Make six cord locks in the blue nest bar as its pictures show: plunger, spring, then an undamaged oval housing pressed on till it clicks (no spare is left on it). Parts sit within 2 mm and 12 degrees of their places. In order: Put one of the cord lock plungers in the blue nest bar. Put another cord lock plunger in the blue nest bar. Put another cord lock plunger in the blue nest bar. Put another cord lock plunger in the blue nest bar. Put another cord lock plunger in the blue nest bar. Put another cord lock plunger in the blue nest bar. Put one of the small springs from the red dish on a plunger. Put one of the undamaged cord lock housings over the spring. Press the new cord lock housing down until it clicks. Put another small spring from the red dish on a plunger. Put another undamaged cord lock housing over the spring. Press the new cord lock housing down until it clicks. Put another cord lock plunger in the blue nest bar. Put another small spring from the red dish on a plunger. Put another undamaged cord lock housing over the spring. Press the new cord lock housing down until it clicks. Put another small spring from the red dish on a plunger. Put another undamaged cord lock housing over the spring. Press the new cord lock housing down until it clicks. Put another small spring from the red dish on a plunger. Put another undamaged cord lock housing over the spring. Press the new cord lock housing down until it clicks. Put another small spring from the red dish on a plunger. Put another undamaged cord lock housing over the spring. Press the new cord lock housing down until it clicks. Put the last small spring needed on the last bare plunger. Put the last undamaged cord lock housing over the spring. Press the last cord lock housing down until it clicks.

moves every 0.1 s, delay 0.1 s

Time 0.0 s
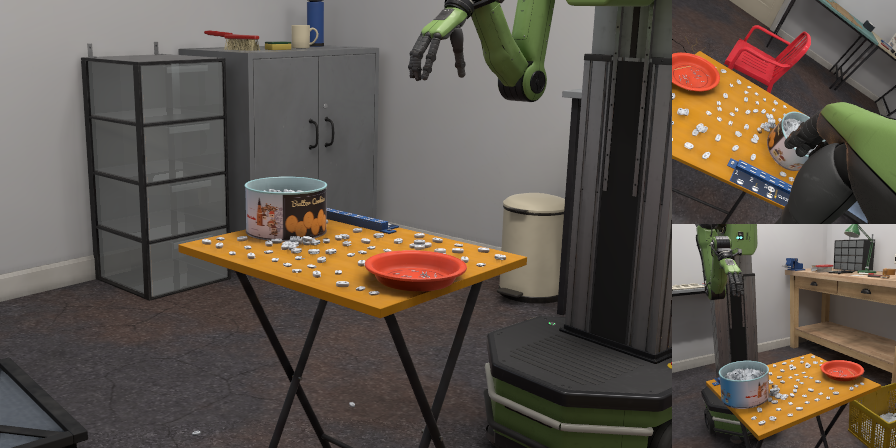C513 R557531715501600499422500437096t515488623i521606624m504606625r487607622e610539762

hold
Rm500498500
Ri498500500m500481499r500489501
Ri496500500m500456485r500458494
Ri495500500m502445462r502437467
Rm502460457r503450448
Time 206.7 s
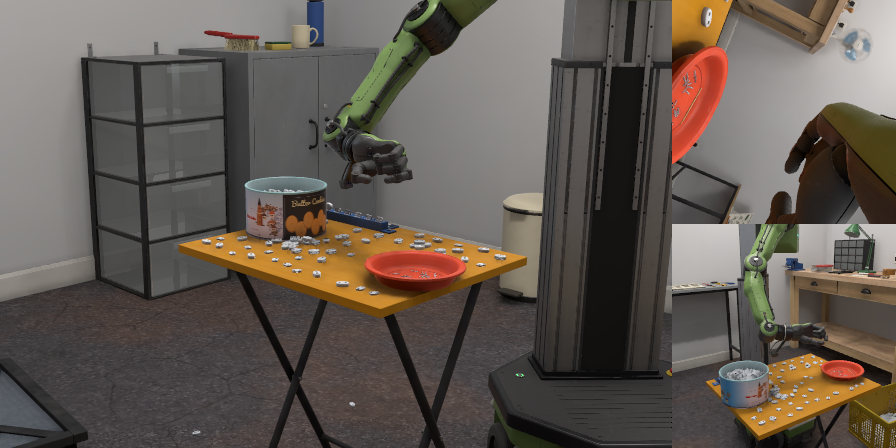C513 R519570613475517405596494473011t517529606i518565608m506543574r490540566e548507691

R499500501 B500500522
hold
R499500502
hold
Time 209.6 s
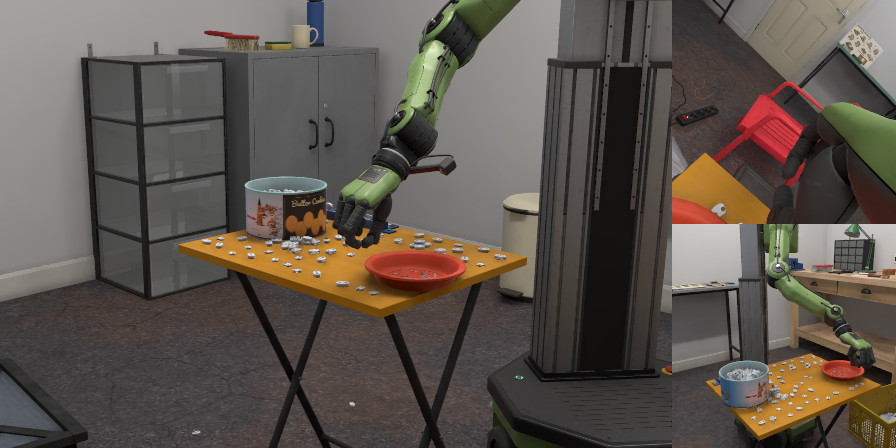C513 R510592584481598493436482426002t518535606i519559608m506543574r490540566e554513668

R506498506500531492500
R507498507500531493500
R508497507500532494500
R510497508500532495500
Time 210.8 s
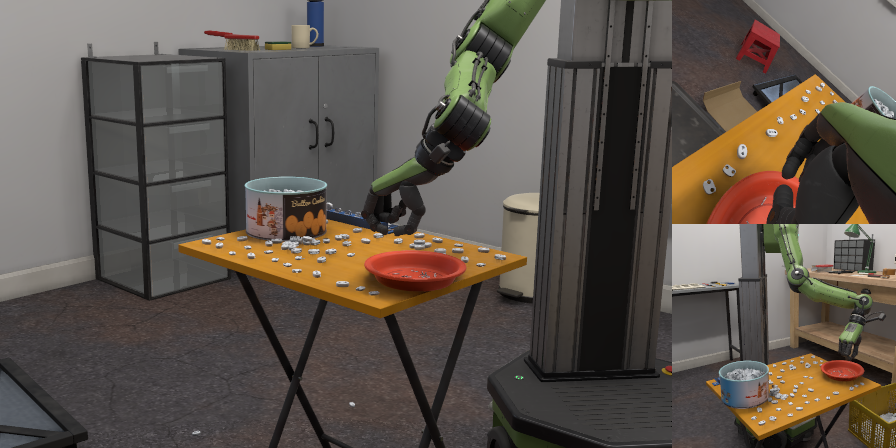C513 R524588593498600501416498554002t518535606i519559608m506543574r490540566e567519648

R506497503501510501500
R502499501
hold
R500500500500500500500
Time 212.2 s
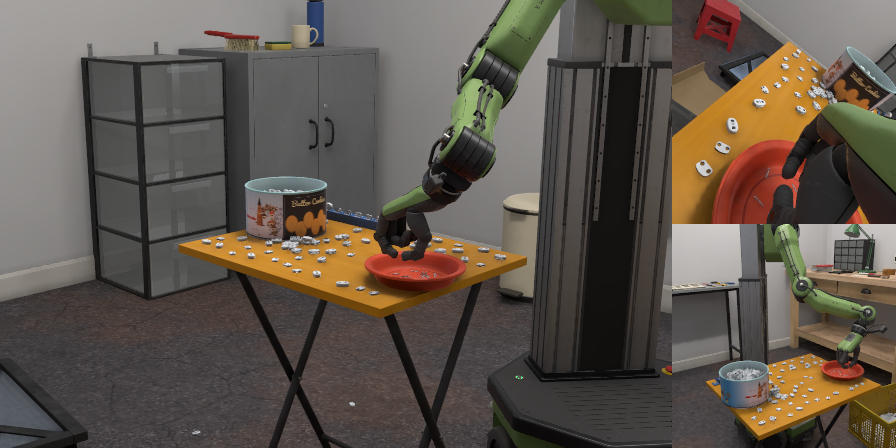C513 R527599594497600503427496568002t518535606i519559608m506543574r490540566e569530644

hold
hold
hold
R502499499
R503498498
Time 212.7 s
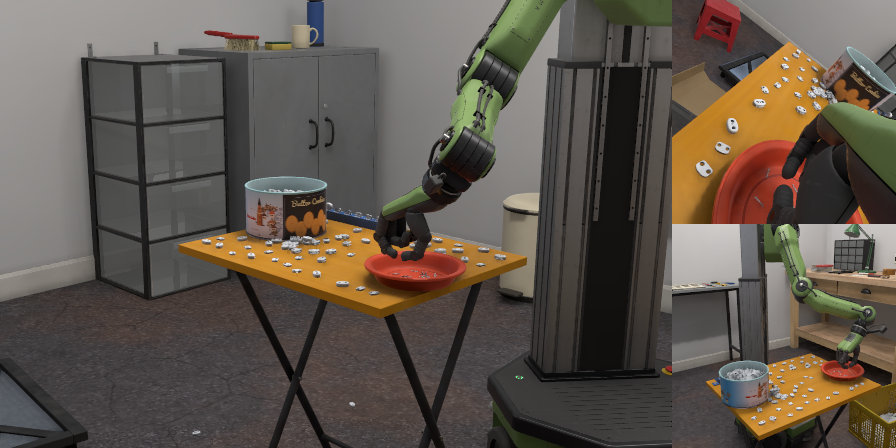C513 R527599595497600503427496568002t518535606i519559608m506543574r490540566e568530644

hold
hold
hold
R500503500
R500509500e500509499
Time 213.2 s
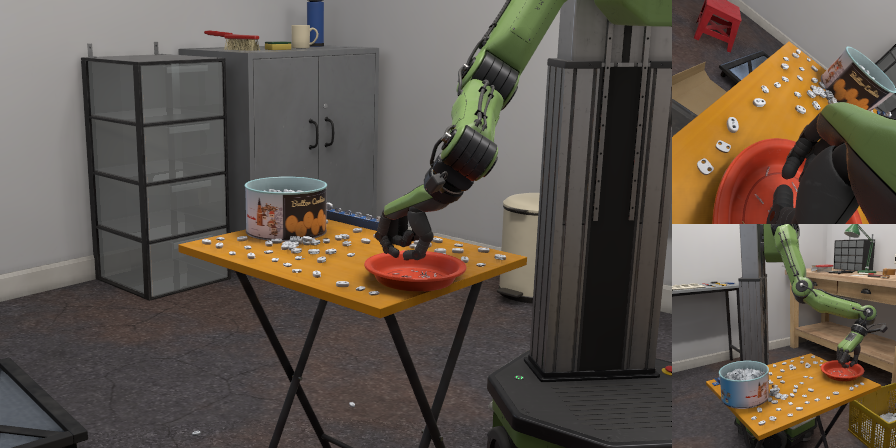C513 R528599594497600503427496568002t518535606i519559608m506543574r490540566e569531644

R500517500e500518500
R500522500e500523499
R500522500e500522499
R500518500e500520499
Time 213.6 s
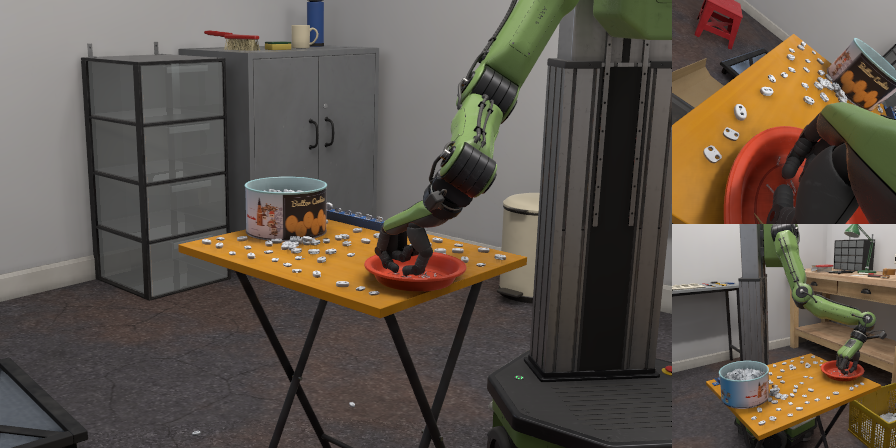C513 R528607594497600503427496568002t518535606i519559608m506543574r490540566e569537644

R500510500e500512499
hold
Rt500499501
Ri499501501
Rt500499502
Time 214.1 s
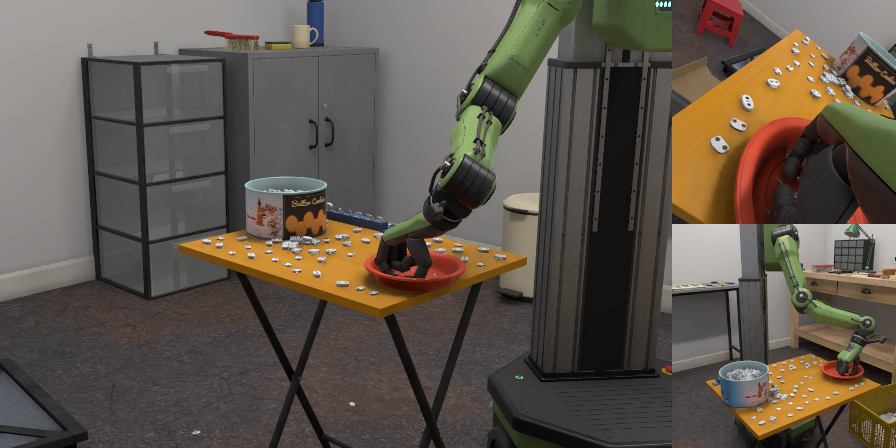C513 R528610594497600503427496568001t518535605i519559607m506543574r490540566e568542644

Rt500501502i500499501
Rt500504501i500496501
hold
Ri500495500
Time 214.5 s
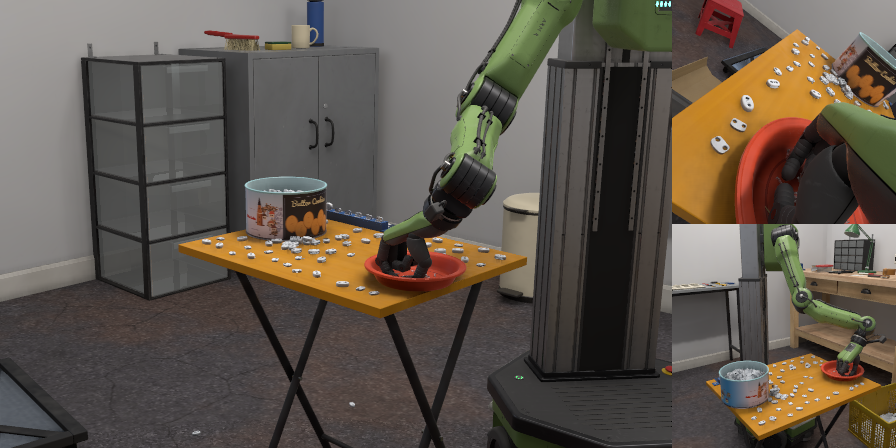C513 R528610594497600503427496568000t517537606i519556608m506543574r490540566e568542644

Rt500502500i501495500
Rt500503500
Rt500503500
Rt500499500i500499500
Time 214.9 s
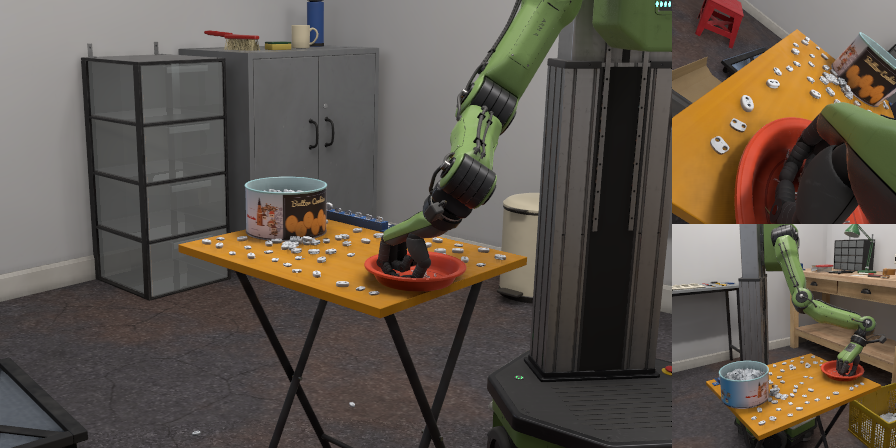C513 R528610594497600503427496568000t518540606i519552608m506543574r490540566e568542644

Rt500501498i500497498m500500498r500500498
Rm500500497r500500497
Rt500503499m500500497r500500497
Rm500500497r500500497
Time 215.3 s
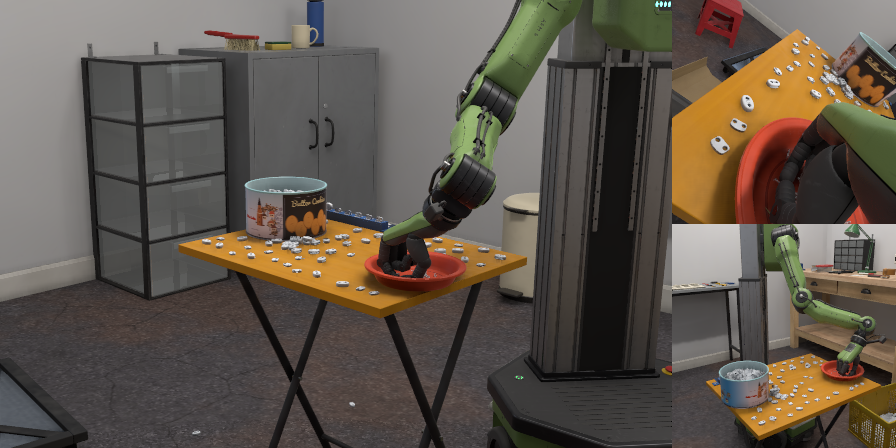C513 R528610594497600503427496568000t517539606i519552607m506543572r490540564e568542644

hold
Rm500500497r500501498
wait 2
R501500501m500500499r500501498
R501494501e501492499
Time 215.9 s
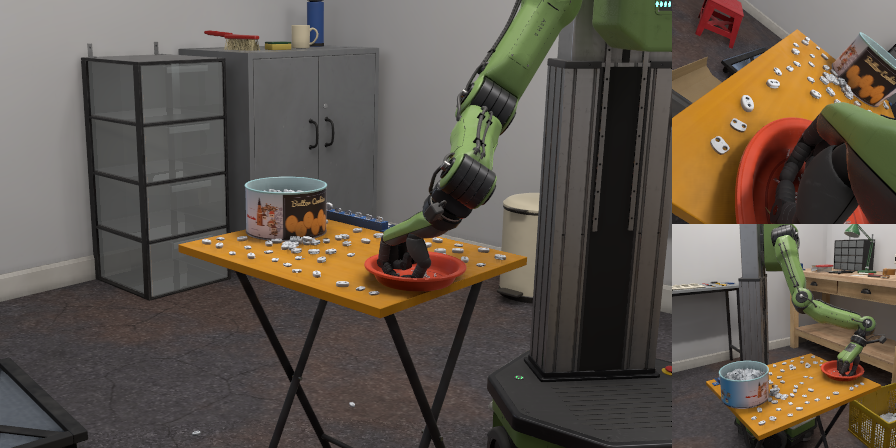C513 R528610594497600503427496568000t517539606i519552607m507544568r490541561e568542644

R500485500e501483499
R500477500e500478499
R501472501e499477501
R500473501e499477500
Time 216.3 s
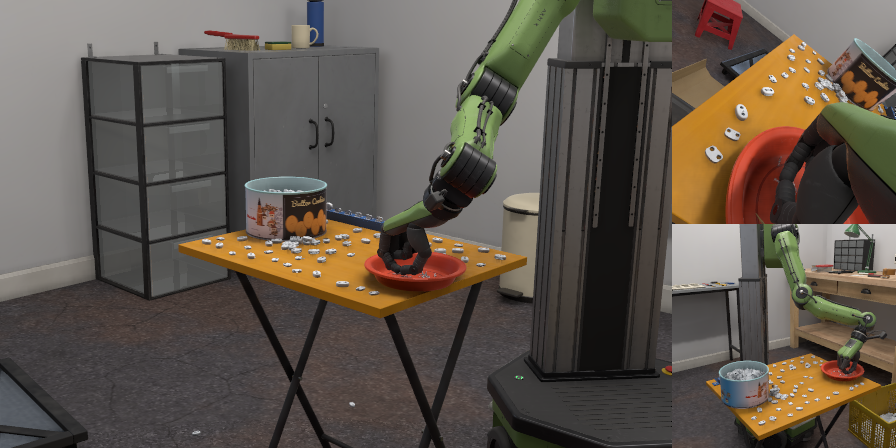C513 R528604594497600503427496568000t517540606i519552608m507544567r490542559e568536644

R500476500e500477499
R500478500e500477499
R500476500e500477499
R500476501e500477500
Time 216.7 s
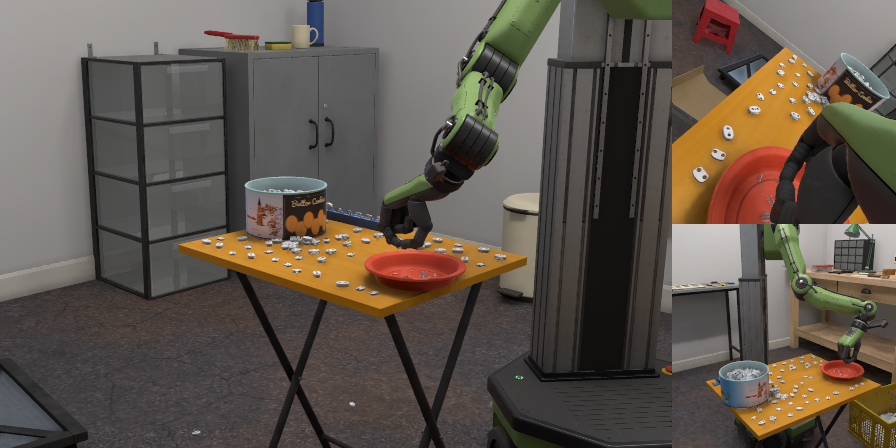C513 R528593594496600503427495568000t517540606i519552608m507544567r490542559e568526644

R500477501e500478499
R500480500e501478499
R501485500e502479498
R501492500e502488498
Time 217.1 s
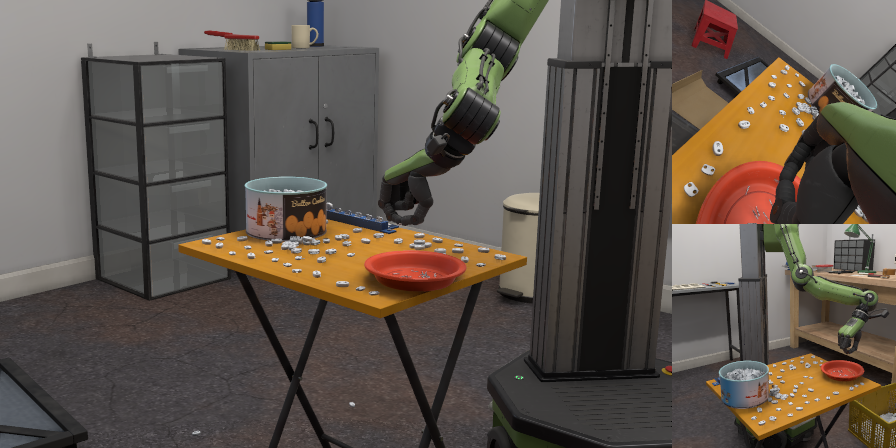C513 R528584594496600503427495568000t517540606i519552608m507544567r490542559e568516644

hold
hold
hold
hold
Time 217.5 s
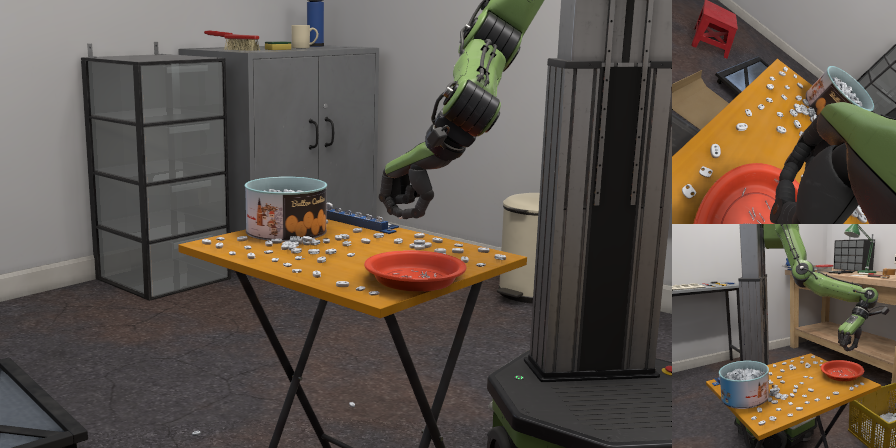C513 R528582594497600503427496568000t517540606i519552608m507544567r490542559e569513644

hold
B500500496
B500500486
B500500471
R499500501 B500500458
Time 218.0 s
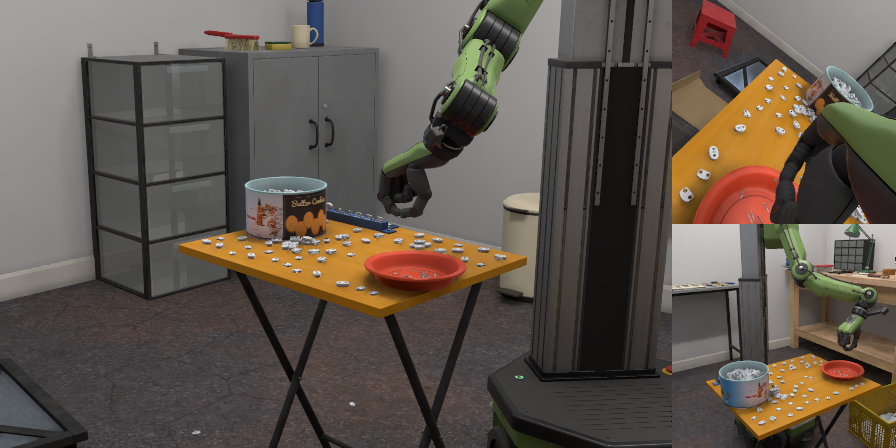C513 R527582596497600503428496569000t517540606i519552608m507544567r490542559e568513645

R499500502500501500500 B500500447
R499500501 B500500437
B500500430
B500500425
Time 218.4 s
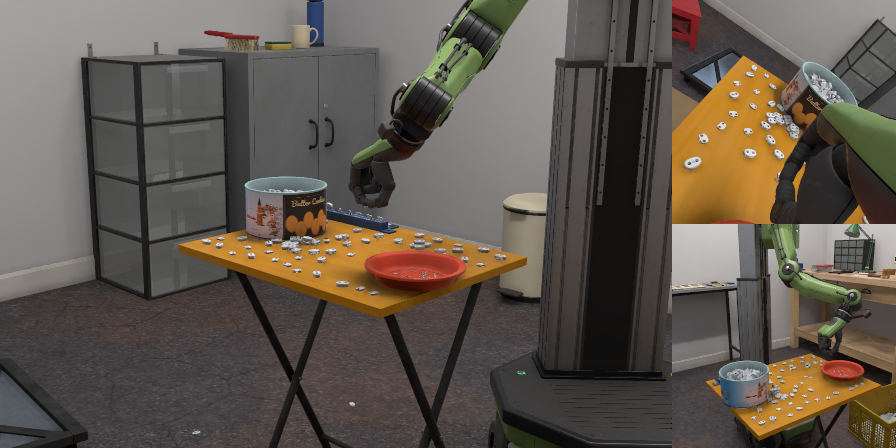C513 R513582616497600504439495579000t517540606i519552608m507544567r490542559e561513658

B500500423
B500500423
B500500426
B500500431
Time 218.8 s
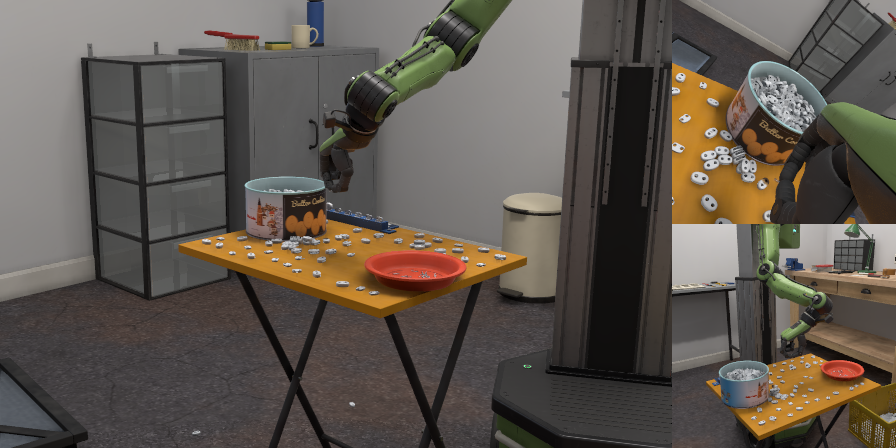C513 R499582650498600504459496591000t517540606i519552608m507544567r490542559e556513680

B500500439
B500500449
B500500461
B500500473
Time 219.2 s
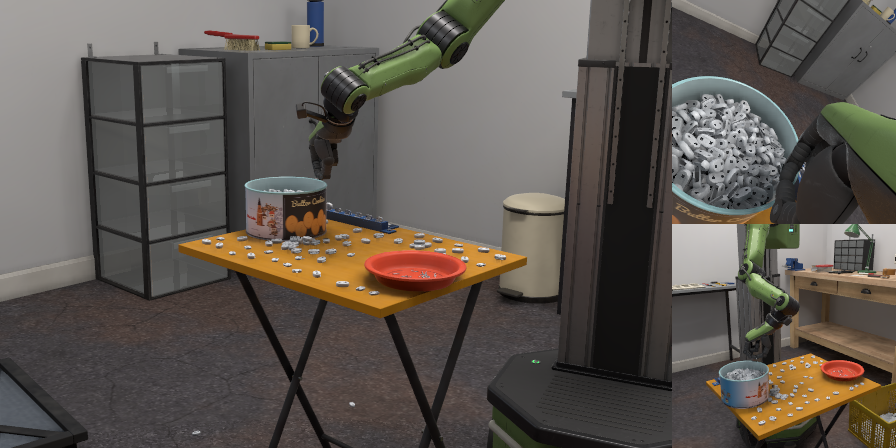C513 R493582679499600504476496597000t517540606i519552608m507544567r490542559e554513698

R501499499 B500500487
hold
hold
hold
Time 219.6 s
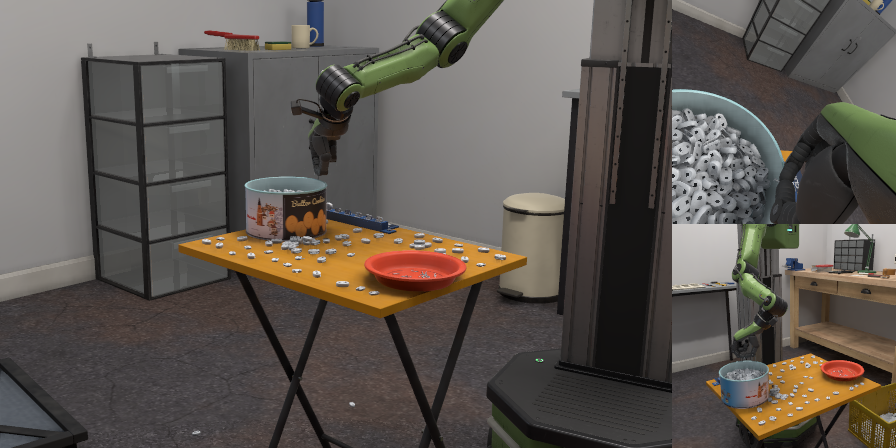C513 R493582687499600504481496598000t517540606i519552608m507544567r490542559e555513703

hold
R498499500500497500500
R496499500499494500500
R493498501499491500500
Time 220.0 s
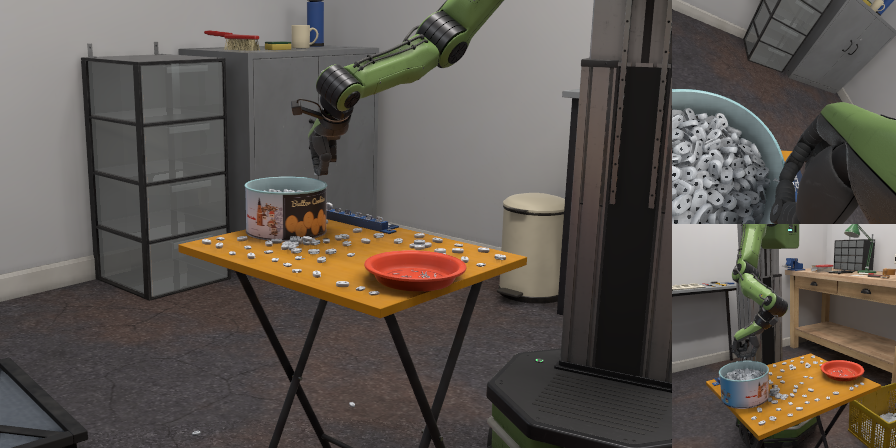C513 R493581687499600504479496598000t517540606i519552608m507544567r490542559e555513703

R490497502499488500500
R488496502499484500500
R487495502500482500500
R486496501500481500500
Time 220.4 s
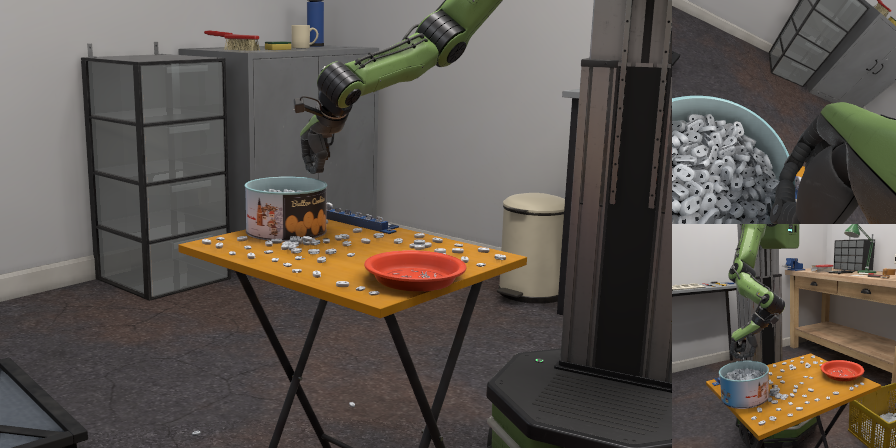C513 R489580687499600503463497593000t517540606i519552608m507544567r490542559e555513708

R486497501500480501500
R487497501500481501500
R488497500501481501500
R488498500501481501500
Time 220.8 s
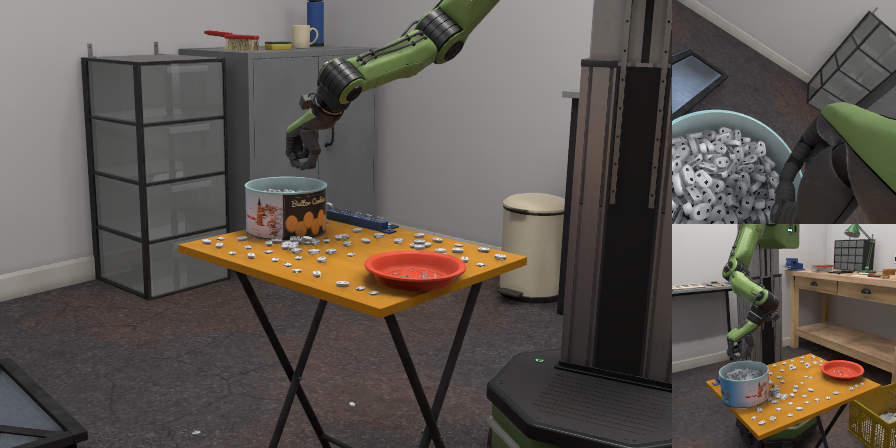C513 R483579688497600503438496578000t517540606i519552608m507544567r490542559e555512714

R489499500501481502500
R490500500501481502500
R490499499502481502500
R490499499502481502500
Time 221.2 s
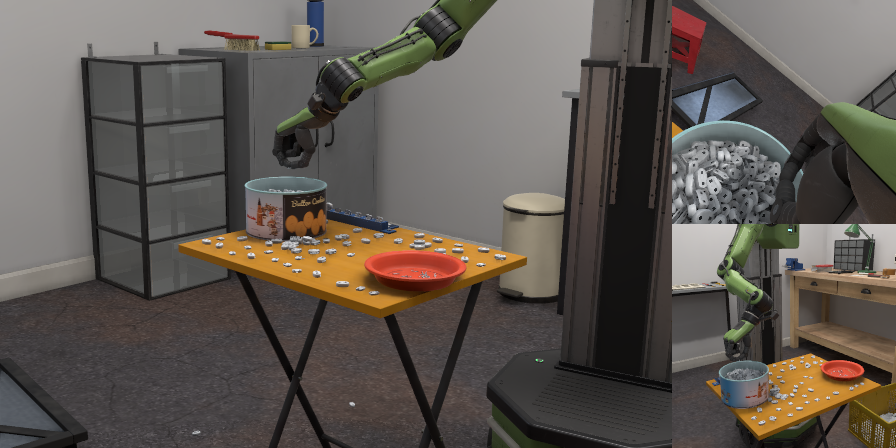C513 R478578688494600504419493558000t517540606i519552608m507544567r490542559e555510720

R490500499502481503500
R490500499502481503500
R492500500503482503500
R493500499503482503500
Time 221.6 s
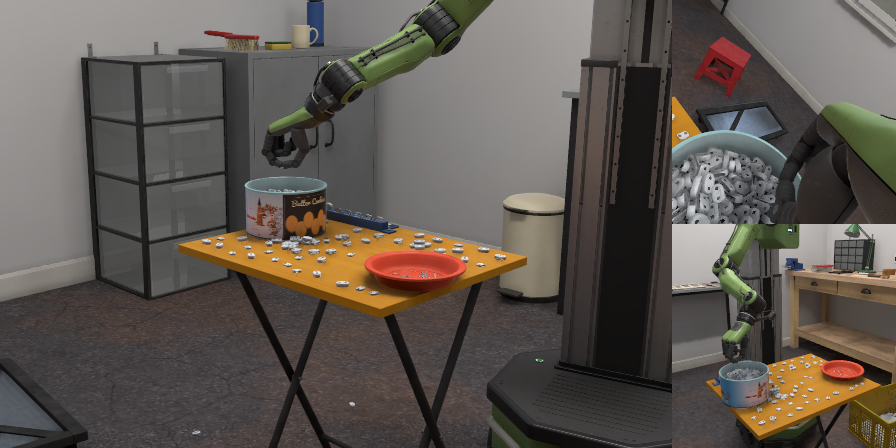C513 R473578688489599505406488532000t517540606i519552608m507544567r490542559e555509724

R493499499503482503500
R493499499503483504500
R494500500503483504500
R494500499503483504500
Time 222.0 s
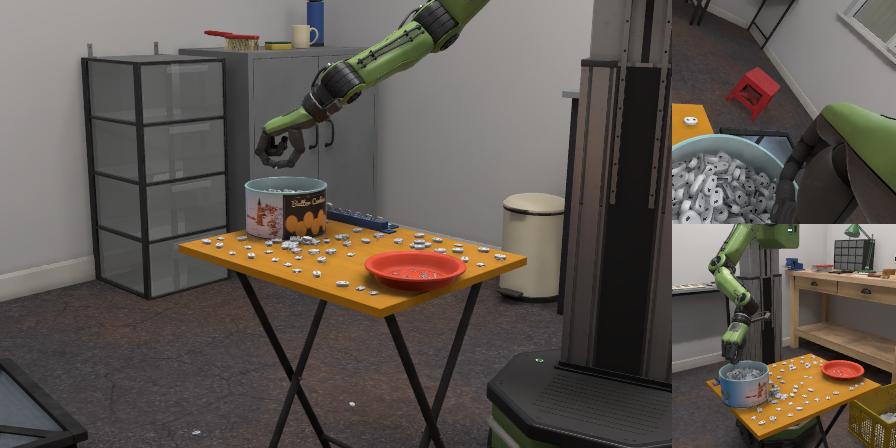C513 R470578687484598506402483506000t517540606i519552608m507544567r490542559e554507728

R495500499503483504500
R496500499503484504500
R496500500503484504500
R496499500503484505500
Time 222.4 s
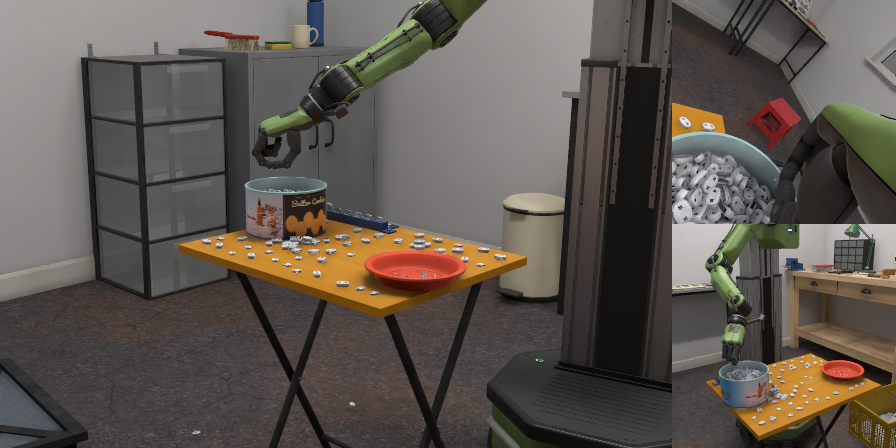C513 R467578687477597506404478481000t517540606i519552608m507544567r490542559e554505731

R497499500502484505500
R498499500502485505500
R498500501503485505500
R499500501503485505500
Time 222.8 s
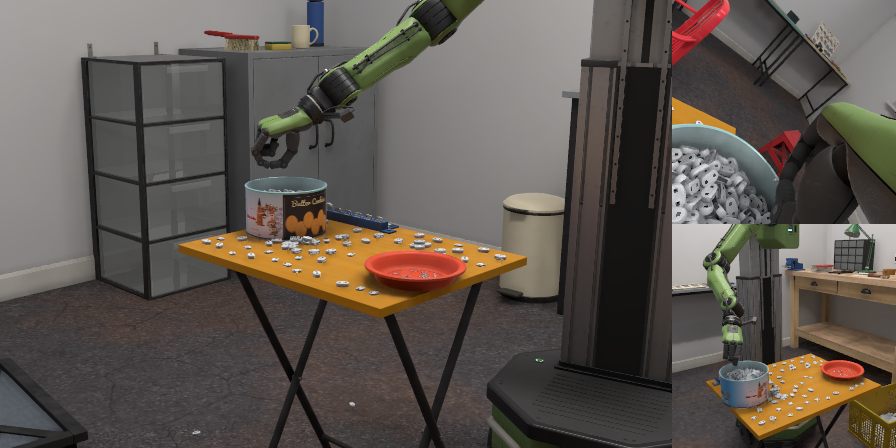C513 R466578687469595504413473458000t517540606i519552608m507544567r490542559e554504734

R499499500503486506500
R500499501503486506500
R501500501503486506500
R502500502503486506500
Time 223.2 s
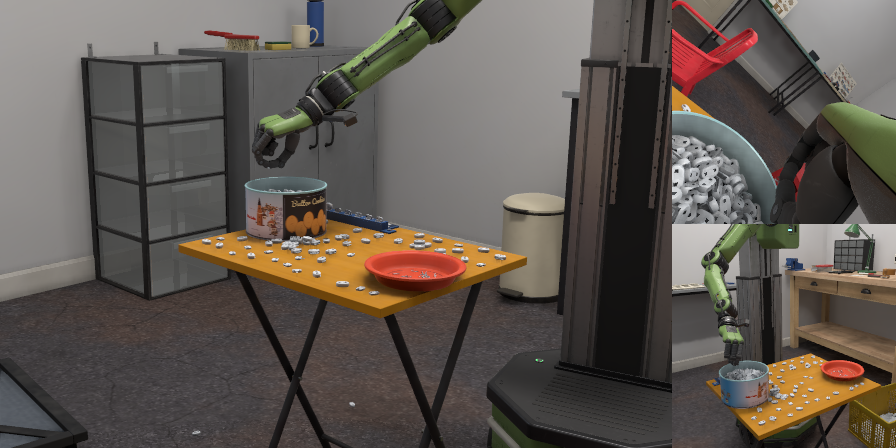C513 R465578687461592501427469439000t517540606i519552608m507544567r490542559e554503735

R502499502503486507500
R502499502503486507500
R503499502502486507500
R504500503502487508500
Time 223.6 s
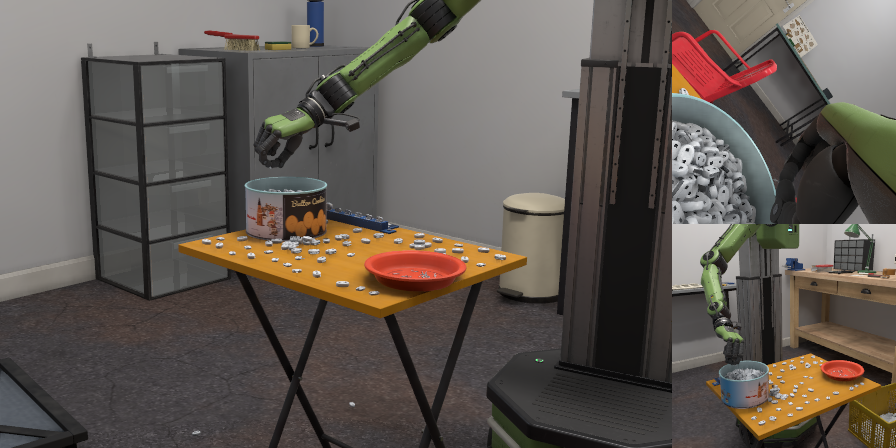C513 R465577688452588496444466424000t517540606i519552608m507544567r490542559e554502737

R505500503503487508500
R506500504503487508500
R506499504502487509500
R507499504502488509500
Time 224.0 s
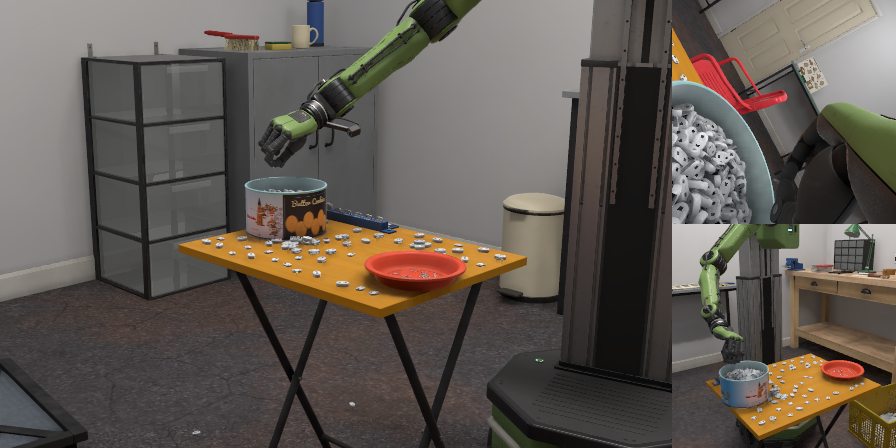C513 R467577689443582489464464414000t517540606i519552608m507544567r490542559e555502737

R508500504502488509500
R509500505502488510500
R509499505502488511500
R510499506502488511500
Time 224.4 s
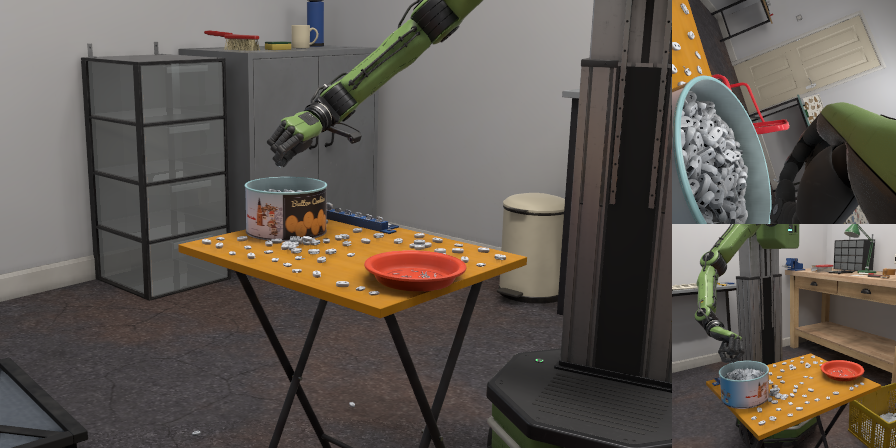C513 R470577690435574480486463408000t517540606i519552608m507544567r490542559e556503738

R512499506502489511500
R513499507502489511500
R513499507502489512500
R514498508501489513500
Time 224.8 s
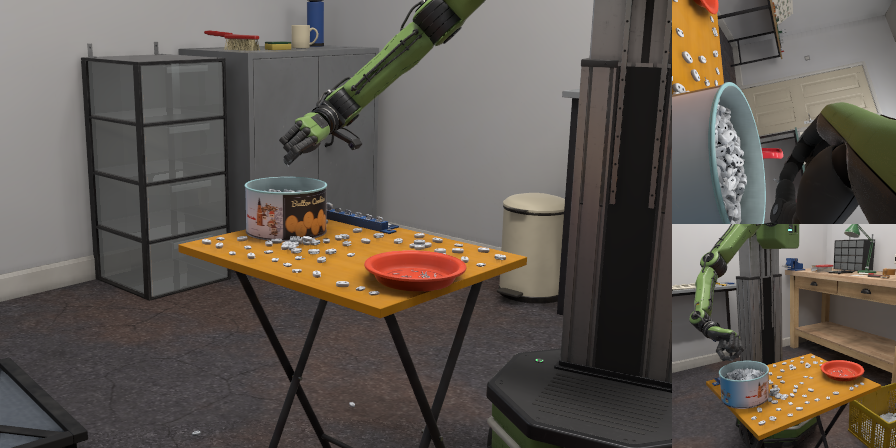C513 R474576692428563471508466406000t517540606i519552608m507544567r490542559e557504738

R514497507501489513500
R515497508501490513500
R516497508501490513500
R516497508501491513500
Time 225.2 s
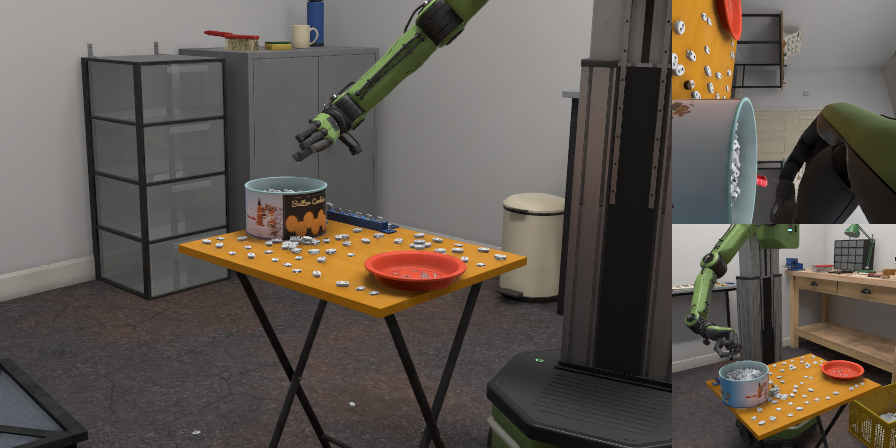C513 R480574695423549460529471409000t517540606i519552608m507544567r490542559e559505739

R516497508501491513500
R517496509500491513500
R517495509500492513500
R517495509500492513500
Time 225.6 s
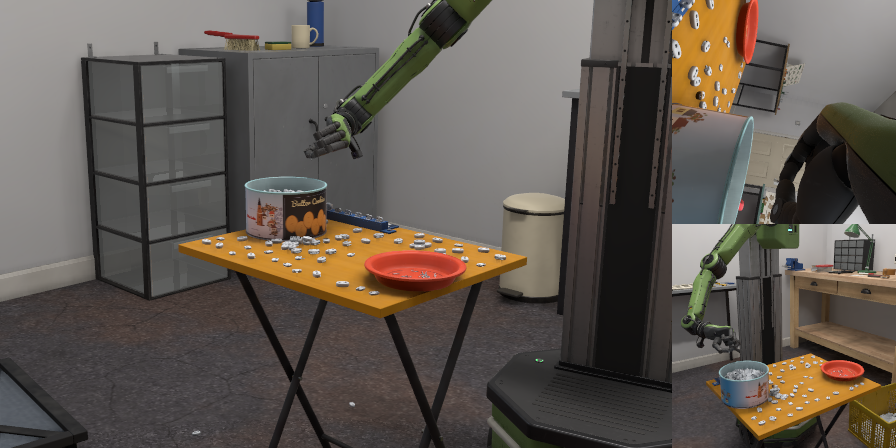C513 R487572698420534450545480413000t517540606i519552608m507544567r490542559e561506740

R518495509500492514500
R519494510499493514500
R518494509499493513500
R516494508500494512500
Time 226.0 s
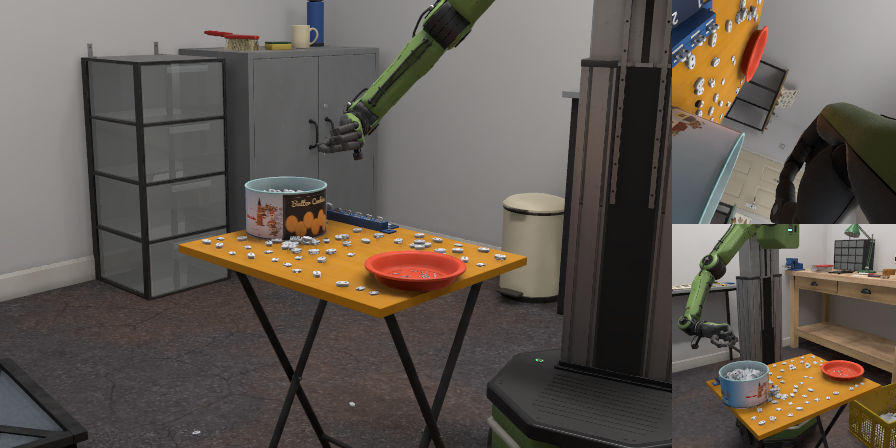C513 R494570702421518441558490419000t517540606i519552608m507544567r490542559e563506742

R514495507500495510500
R511496506499496508500
R508497504499497506500
R504498502
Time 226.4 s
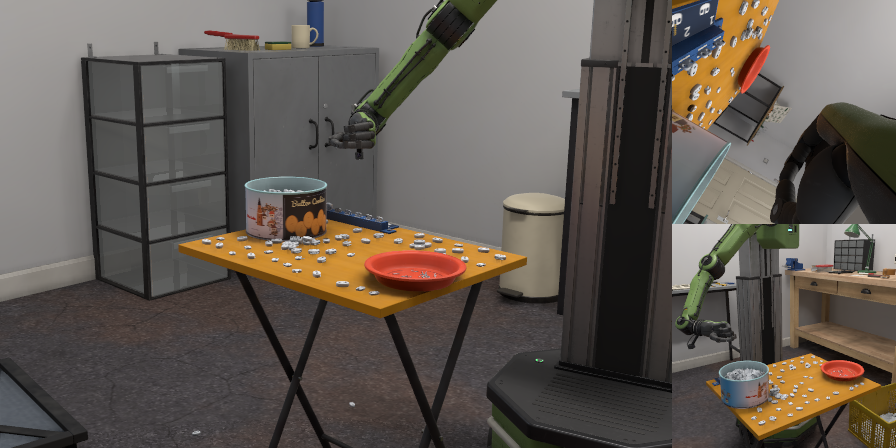C513 R500567705424506435565499424000t517540606i519552608m507544567r490542559e565506744

R501499500
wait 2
R500501500
R500506500e500507500
R500514500e500515500
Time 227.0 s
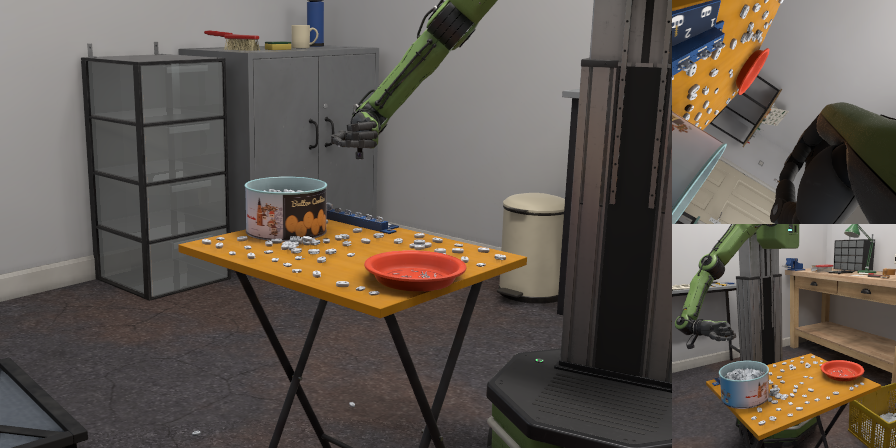C513 R501567705424504435566501424000t517540606i519552608m507544567r490542559e565506744

R499522500e500521499
R499527500e501524498
R499530500e502526498
R500527500e501524499
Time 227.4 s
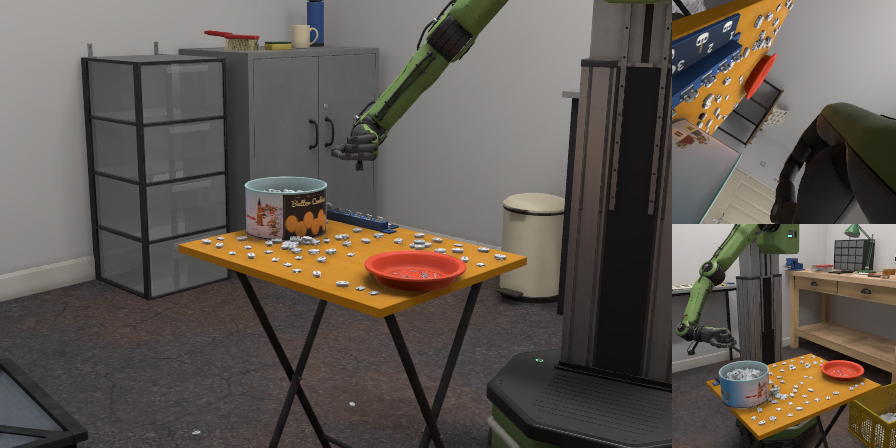C513 R502575705424504435565501424000t517540606i519552608m507544567r490542559e565514744

R500525500e501523499
R499524500e500523500
R499524500e500522500
R499524500e500523500
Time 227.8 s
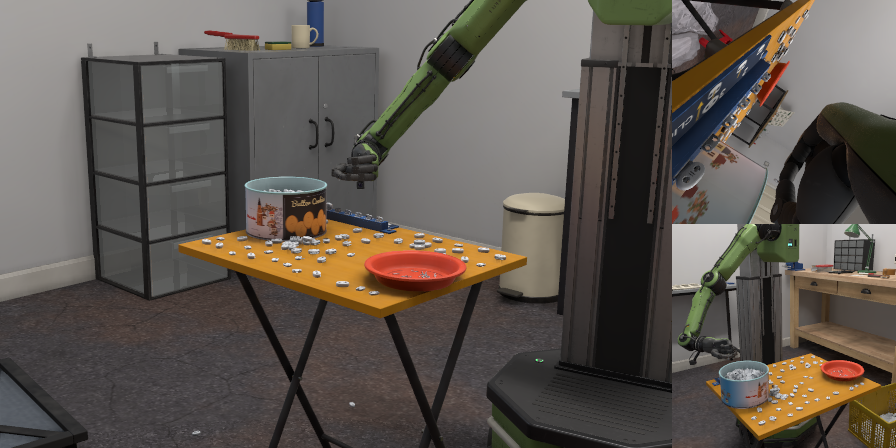C513 R502586705424504436565501424000t517540606i519552608m507544567r490542559e566525744

R499524500e500523500
R499520500e499521500
R499513500e498516501
hold
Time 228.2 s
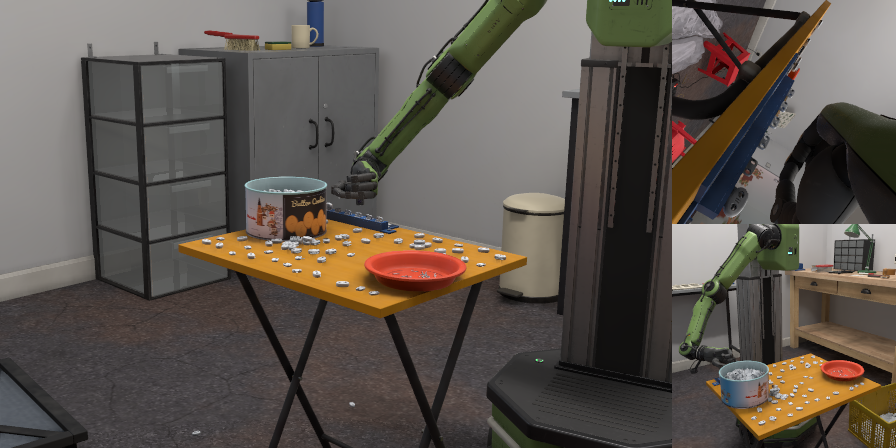C513 R502595705424504435565501424000t517540606i519552608m507544567r490542559e565535744

hold
R501500500
hold
hold
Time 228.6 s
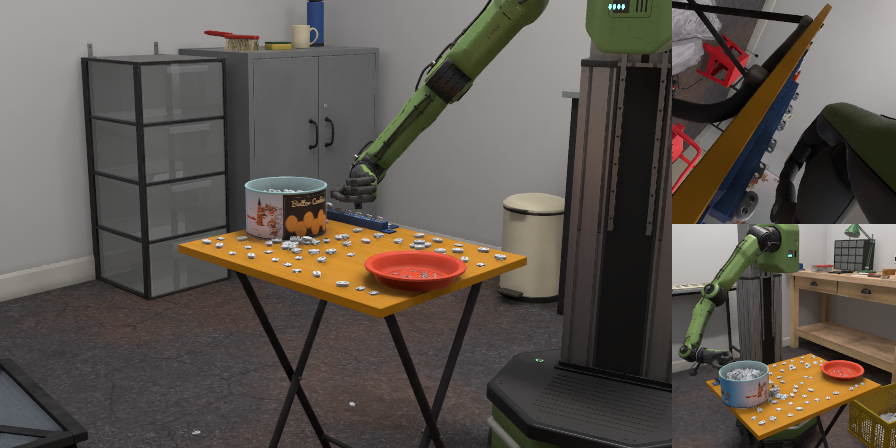C513 R501596705425504434566501425000t517540606i519552608m507544567r490542559e565536744

R500503500501501500500
R500506500501502500500
R500506500501503500500
R500505500
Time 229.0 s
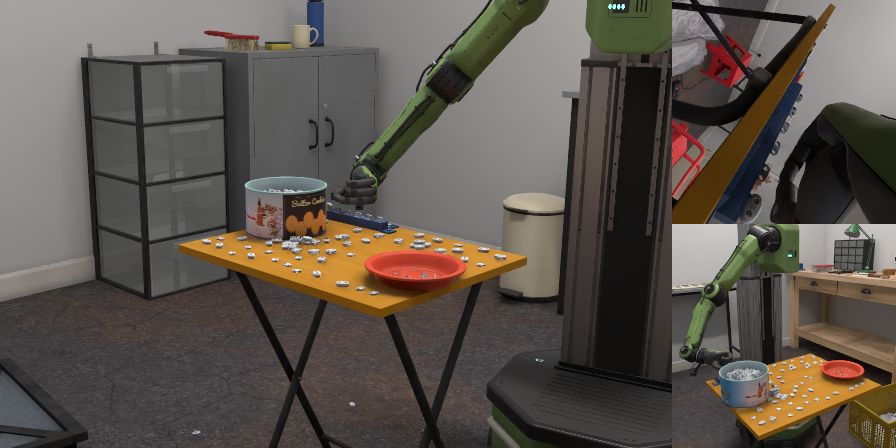C513 R501598706424505436564501424000t517540606i519552608m507544567r490542559e565537744

R500503500
R500502500501501500500
R500502500
R501501501
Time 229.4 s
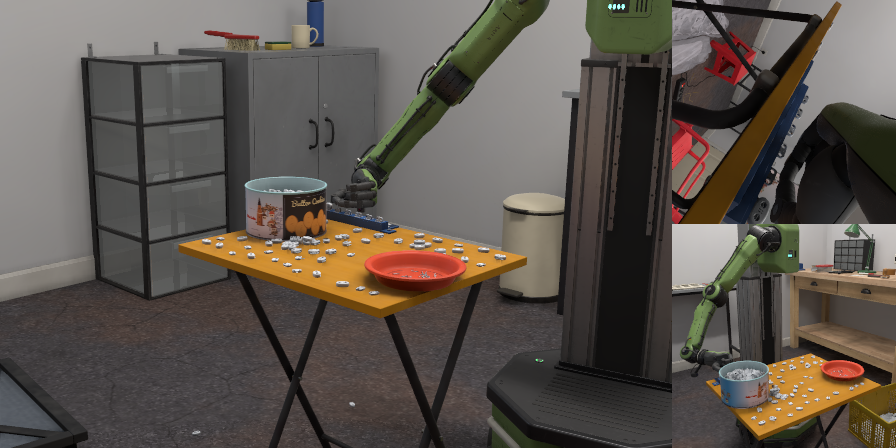C513 R501599706422505437563502422000t517540606i519552608m507544567r490542559e566537743

hold
hold
hold
hold
